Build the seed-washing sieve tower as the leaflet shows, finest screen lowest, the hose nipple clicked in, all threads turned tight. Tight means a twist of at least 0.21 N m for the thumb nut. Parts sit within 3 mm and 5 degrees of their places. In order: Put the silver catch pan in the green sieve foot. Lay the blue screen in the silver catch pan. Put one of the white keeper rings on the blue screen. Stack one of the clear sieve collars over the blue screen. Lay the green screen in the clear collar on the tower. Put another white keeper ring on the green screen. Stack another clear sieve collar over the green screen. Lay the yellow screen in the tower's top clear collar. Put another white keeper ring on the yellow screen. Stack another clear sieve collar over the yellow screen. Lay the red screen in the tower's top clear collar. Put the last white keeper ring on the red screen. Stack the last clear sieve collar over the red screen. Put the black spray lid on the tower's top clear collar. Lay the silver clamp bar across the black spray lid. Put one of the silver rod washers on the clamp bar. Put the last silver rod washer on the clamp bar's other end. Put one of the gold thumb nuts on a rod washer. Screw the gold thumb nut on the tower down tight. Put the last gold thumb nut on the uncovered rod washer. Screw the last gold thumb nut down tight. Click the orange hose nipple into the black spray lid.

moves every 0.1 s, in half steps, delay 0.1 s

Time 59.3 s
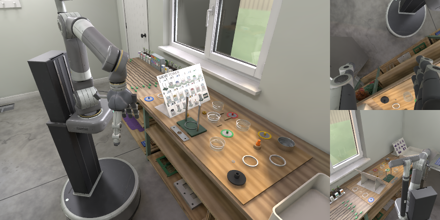C532 R457624413500600500513500599152t500408676i530590678m500590678r470590678e394537487

hold
R500496500
R500486500e500486500
R500472500e500470500
R500460500e500460500
R500452500e500458500
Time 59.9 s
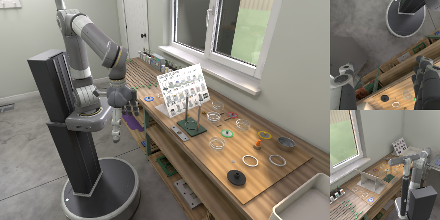C532 R457619413500600500513500599152t500408676i530590678m500590678r470590678e394534487

R500450500e500458500
R498456500e500458500
R500456500e500458500
R500456500e500458500
R500460500e500458500
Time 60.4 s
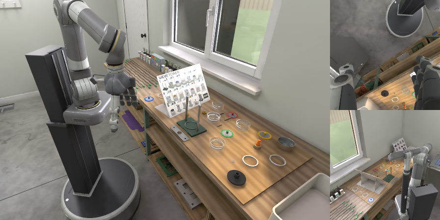C532 R457607413500600500514500599152t500408676i530590678m500590678r470590678e394523488

R500462500e500458500
R500460500e500458500
R500458500e500458500
R500456500e500458500
R500458500e500458500
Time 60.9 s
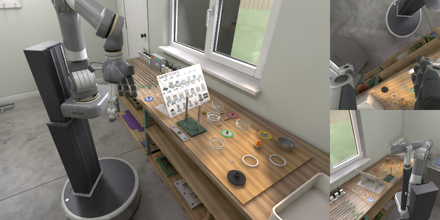C532 R457595413500600500513500599152t500408676i530590678m500590678r470590678e394511488

R500466500e500458500
R500478500e502464498
R500490500
hold
hold
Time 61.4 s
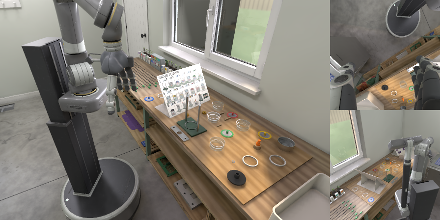C532 R457588413500600500513500599152t500408676i530590678m500590678r470590678e394502487

hold
hold
hold
B503500495
B508500487
B514500477
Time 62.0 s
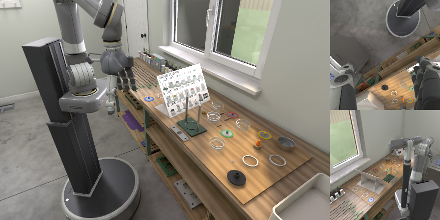C532 R457588413500600500514500599152t500408676i530590678m500590678r470590678e394502487

B519499468
R500500498 B524499459
B528499453
B533498445
B537498437
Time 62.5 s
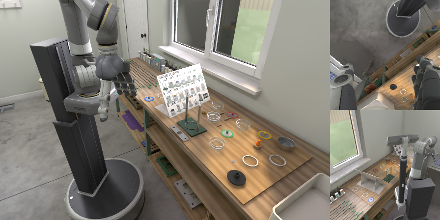C532 R456588400500600500527500596152t500408676i530590678m500590678r470590678e404502482

B540498433
R499500498 B543497429
B545497424
B547497423
B548496421
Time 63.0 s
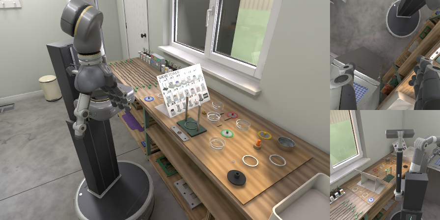C532 R449588376500600500551500586152t500408676i530590678m500590678r470590678e420502468

B548496419
B547496422
B546496425
R498500501 B545497427
B542497432
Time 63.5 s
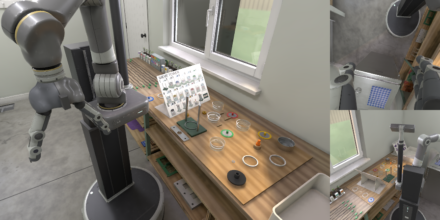C532 R436588353500600500573500569152t500408676i530590678m500590678r470590678e434502448

B539497435
B535497440
B531498449
B527498457
R502498501 B523498464
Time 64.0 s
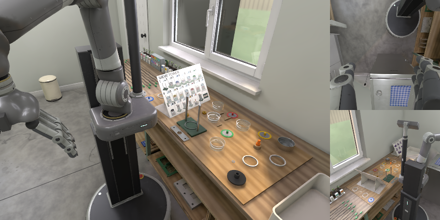C532 R417588335500600500588500547152t500408676i530590678m500590678r470590678e441502429

B517499472
B511499482
R501500503 B506499489
R502500501 B502499496
B501499504
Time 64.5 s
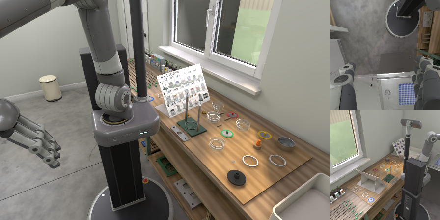C532 R410588329500600500592500538152t500408676i530590678m500590678r470590678e442502421

B502499513
B504499522
B506499530
R502500501 B507499538
B508499546
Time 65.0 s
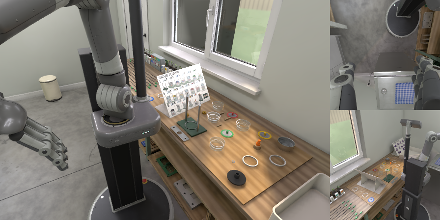C532 R416588327500600500590500543152t500408676i530590678m500590678r470590678e444502420

B510500553
B511500559
R502500497 B512500566
B513500571
B514500576
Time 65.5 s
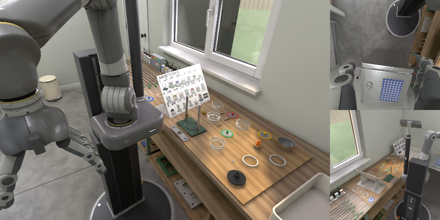C532 R444588319500600500580500561152t500408676i530590678m500590678r470590678e452502416

R501500501 B514500581
B515501584
B515501587
B516501588
B516501588
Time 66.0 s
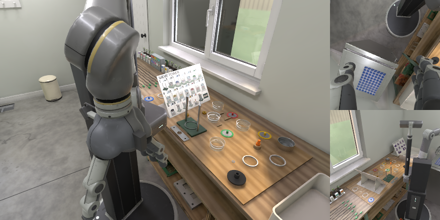C532 R484588319500600500559500581152t500408676i530590678m500590678r470590678e463502415

B516501589
B516501588
B516501586
B515501584
B515501580
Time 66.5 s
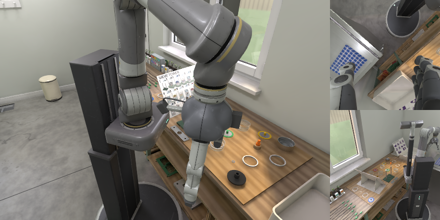C532 R521588330500600500534500594152t500408676i530590678m500590678r470590678e476502416

B514501576
B513501572
B512501566
B511500559
B510500553
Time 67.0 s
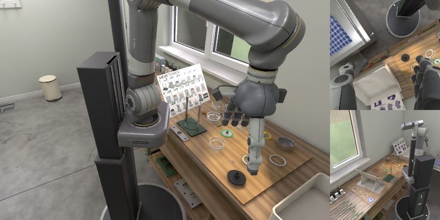C532 R556588353500600500505500600152t500408676i530590678m500590678r470590678e486502421

B509500547
B508500540
B506500531
R498500498 B504500523
B503500514
